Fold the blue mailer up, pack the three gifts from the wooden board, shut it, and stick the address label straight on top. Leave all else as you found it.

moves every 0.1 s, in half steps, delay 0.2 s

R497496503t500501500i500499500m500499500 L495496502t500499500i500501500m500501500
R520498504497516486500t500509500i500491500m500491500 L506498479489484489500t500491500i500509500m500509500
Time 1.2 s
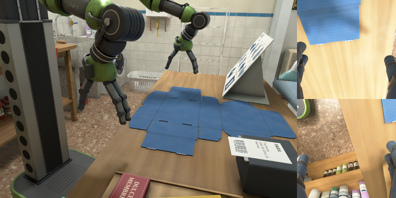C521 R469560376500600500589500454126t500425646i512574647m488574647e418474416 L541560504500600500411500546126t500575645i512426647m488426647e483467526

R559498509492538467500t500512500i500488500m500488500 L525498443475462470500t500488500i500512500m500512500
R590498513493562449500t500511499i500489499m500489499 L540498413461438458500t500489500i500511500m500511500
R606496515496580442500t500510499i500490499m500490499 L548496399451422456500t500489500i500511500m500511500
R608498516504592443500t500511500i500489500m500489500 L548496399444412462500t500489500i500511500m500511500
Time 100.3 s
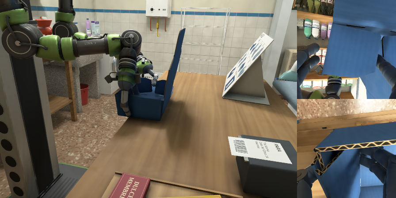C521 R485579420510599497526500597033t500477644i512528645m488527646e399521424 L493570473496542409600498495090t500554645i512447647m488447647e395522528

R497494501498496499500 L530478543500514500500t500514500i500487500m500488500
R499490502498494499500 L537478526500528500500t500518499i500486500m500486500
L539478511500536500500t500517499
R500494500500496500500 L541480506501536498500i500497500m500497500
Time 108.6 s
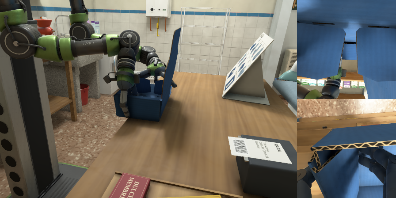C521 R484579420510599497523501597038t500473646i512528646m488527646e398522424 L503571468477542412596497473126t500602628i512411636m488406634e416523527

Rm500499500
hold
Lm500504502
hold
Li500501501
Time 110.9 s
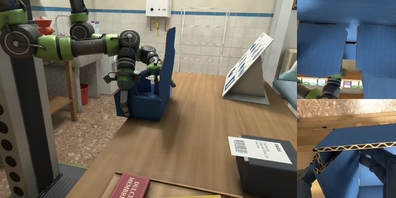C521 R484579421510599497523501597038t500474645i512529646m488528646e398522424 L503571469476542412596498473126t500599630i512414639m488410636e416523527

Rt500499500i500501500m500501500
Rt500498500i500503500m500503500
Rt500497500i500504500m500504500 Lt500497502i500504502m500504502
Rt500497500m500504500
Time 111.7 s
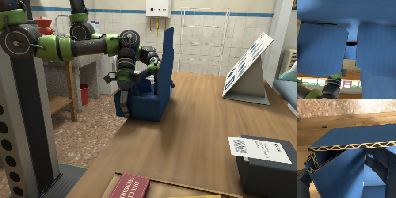C521 R484579421510599497523501597047t500469646i512534647m488533647e398522424 L503571469476542412596498473126t500597631i512416640m488412637e416523527

R501494509503502499500
R501494509
hold
R499498502500500500500i500498500m500499500
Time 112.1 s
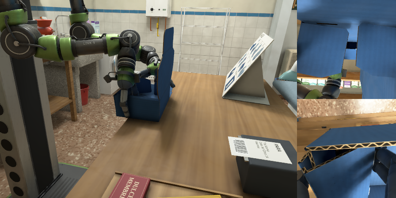C521 R484579421510599497523500597050t500466645i512534647m488533647e398522424 L503571469476542412596498473126t500596631i512416640m488412637e416523527

Rt500506499i500496499m500496499
Rt500510498i500493499m500493499
R497498501t500512498i500493499m500493499
hold
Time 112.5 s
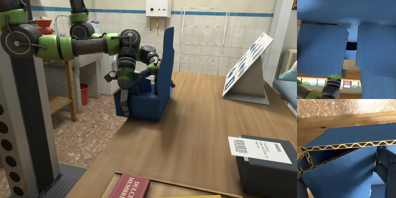C521 R485578422510599498523500597051t500465645i512533646m488533646e398521424 L503571469476542412596498473126t500596631i512416640m488412637e416523527

Rt500509499i500497500m500497500
Rt500506499i500499500m500499500
Rt500504499i500501500m500501500
Rm500501500
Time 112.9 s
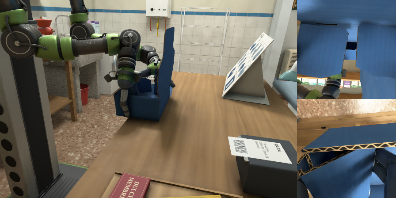C521 R484579422510599497524500597046t500467645i512530646m488530646e398521424 L503571469476542412596498473126t500596631i512416640m488412637e416523527

Rt500503500i500501500m500501500
Rt500504500
Rt500506499i500498500m500498500
Rt500508499
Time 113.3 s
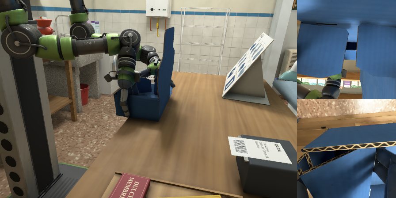C521 R485578422510599497524500597049t500466645i512532646m488531646e398521424 L503571469476542412596498473126t500596631i512416640m488412637e416523527

hold
Rt500506499
Rm500499500
Rt500505499i500499500
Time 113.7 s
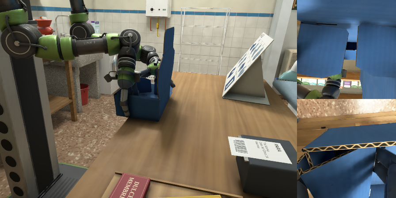C521 R485578422510599497524500597048t500466645i512532646m488531646e398521424 L503571469476542412596498473126t500596631i512416640m488412637e416523527

Rt500504499
Rm500500501
hold
Rt500505500m500499500
Rm500498499
Lt500499501i500501501m500501501
Rt500505499m500499500 Lt500501500i500499500m500499500
Ri500500501 L500498496t500502499i500498499m500498499
Rm500501500 L502498494t500497502i500501501m500502501
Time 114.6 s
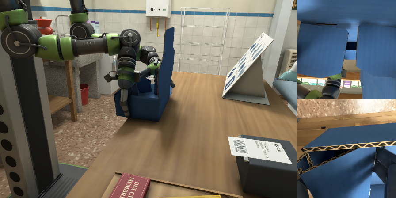C521 R485578422510599497523500597049t500465646i512532646m488531646e398521424 L503571469476542412596498473126t500597631i512416640m488411637e416523527

Rt500504499 Lt500487508i500509504m500510505
Ri500499500 L500500496t500478513i500518508m500518509
Ri500499499m500499500 Lt500476513i500522508m500521509
Rt500507499i500497499m500497500 L497500497t500477511i500522508m500518508
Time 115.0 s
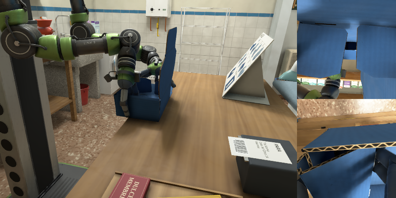C521 R485578422510599498523500597050t500465645i512532647m488532646e398521424 L504570468476542412596498473126t500595633i512416640m488413637e417523527

Rt500510499i500496499m500495500 Lt500478509i500522507m500513505
Rt500511498m500496499 Lt500473512i500527509m500516507
Lm500517507
Rt500509499i500499500m500499500
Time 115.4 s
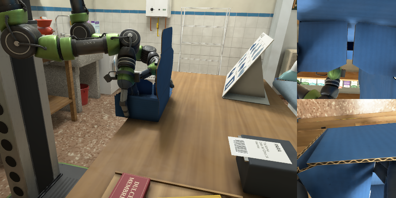C521 R484579422510599498524500597049t500464645i512530646m488530646e398521424 L504570468477542412596498473126t500589636i512421642m488421642e417523527

Rt500508499m500501500
Rt500507499i500501500
hold
Rt500506499
Rt500502500
Rt500499500 Lt500474511i500528508m500516506
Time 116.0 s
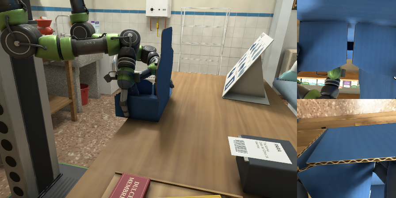C521 R484579422510599497524500597050t500464646i512531646m488530646e398521424 L504570468476542412596498473126t500589636i512421643m488421642e417523527

Rt500498500i500501500m500502500
Rt500498500i500503500m500504500
Rt500498500i500505500m500505500
Rt500490499i500513500m500513500
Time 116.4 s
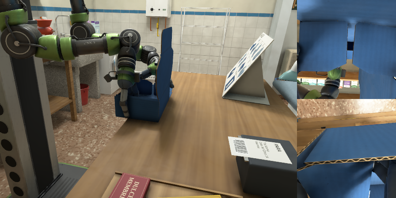C521 R484578422510599498523500597053t500461646i512531646m488530646e398521424 L504570468476542412596498473126t500589636i512421643m488421642e417523527

Rt500480499i500520500m500521500 Li500529509
Rt500477499i500524500m500524500
Rt500487500i500517500m500517500
Rt500496500
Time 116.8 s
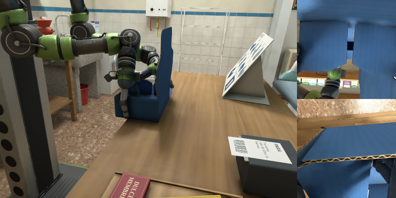C521 R485578422510599498523500597076t500450645i512543647m488543646e398521424 L504570468476542412596497473126t500589636i512421643m488421642e417523527

Rt500501500
R498498499
R503496508m500501500
R506494517500502500500 Lt500475511i500530508m500515506
R506494517
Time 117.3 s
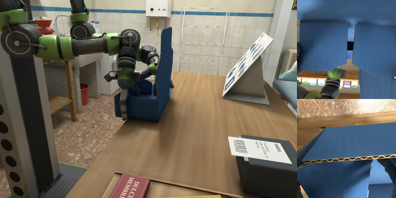C521 R485578422510599498523500597105t500438645i512560647m488560646e398521424 L504570468476542412596498473126t500589636i512421644m488421643e417523527

hold
hold
Rt500501501
hold
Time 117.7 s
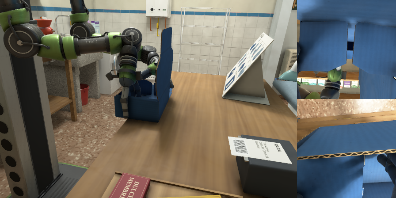C521 R486578424510599498524500597106t500437645i512560647m488560646e400521425 L504570468476542412596498473126t500589636i512421644m488421643e417523527

R500496500t500502501i500497500m500496500
R497468497509500495500t500501500i500488500m500488500 Li500531508m500514505
R495438491521502487500i500488500m500488500
R490444483533504477500i500488500m500488500
R488472476542506472500i500488500m500488500
R489496474548508468500i500488500m500488500
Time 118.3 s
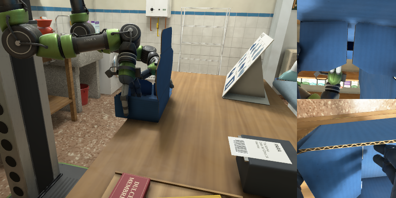C521 R486573424513599503524494597095t500438645i512551647m488551646e398522424 L504570468476542412596498473126t500589636i512421644m488421643e417523527

R491504475550508467500i500488500m500488500
R492506477551508465500t500509501i500497500m500497500
R492506477549508466500t500503500i500498500m500498500 Li500532508m500513505
R493504484535508473500t500510500i500497500m500497500
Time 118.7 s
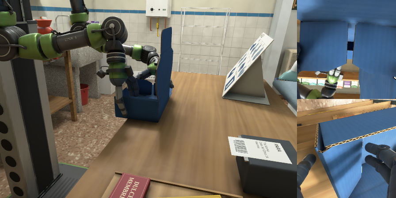C521 R485570421532591528524463590082t500438645i512537647m488537646e385523420 L504570468476542412596498473126t500590636i512421644m488421643e417523527

Rt500511500i500497500m500497500
Rt500511500
Rt500511500
Rt500511500
